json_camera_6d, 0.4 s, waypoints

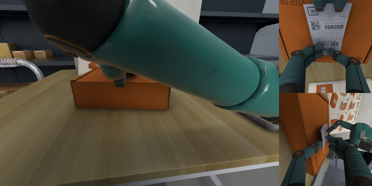R -44 -70 335, 1 0 100, 1 -100 0, 15, tips 0 -17 146, 12 15 147, -12 15 147. L -39 -86 436, 0 93 37, -100 -2 4, 10, tips 0 13 141, 12 -14 143, -12 -14 143. Base. Head -6 22. Camera 176, 0 -93 -37
{"right": {"position": [-0.044, -0.070, 0.335], "rotation": [-1.000, -0.010, 0.010, 0.010, -1.000, -0.004], "gripper": 0.015, "thumb": [0.000, -0.017, 0.146], "index": [0.012, 0.015, 0.147], "middle": [-0.012, 0.015, 0.147]}, "left": {"position": [-0.039, -0.086, 0.436], "rotation": [-0.047, 0.373, -0.927, -0.999, -0.018, 0.044], "gripper": 0.010, "thumb": [0.000, 0.013, 0.141], "index": [0.012, -0.014, 0.143], "middle": [-0.012, -0.014, 0.143]}, "base": [0.000, 0.000, 0.000], "head": [-0.104, 0.383]}

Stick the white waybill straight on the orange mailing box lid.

{"right": {"position": [0.001, -0.081, 0.329], "rotation": [-0.999, -0.018, 0.031, 0.018, -1.000, -0.013], "gripper": 0.014, "thumb": [0.000, -0.017, 0.146], "index": [0.012, 0.015, 0.147], "middle": [-0.012, 0.015, 0.147]}, "left": {"position": [-0.042, -0.081, 0.441], "rotation": [-0.048, 0.371, -0.927, -0.999, -0.026, 0.041], "gripper": 0.028, "thumb": [0.000, 0.023, 0.145], "index": [0.012, -0.023, 0.147], "middle": [-0.012, -0.022, 0.146]}, "base": [0.000, 0.000, 0.000], "head": [-0.103, 0.383]}
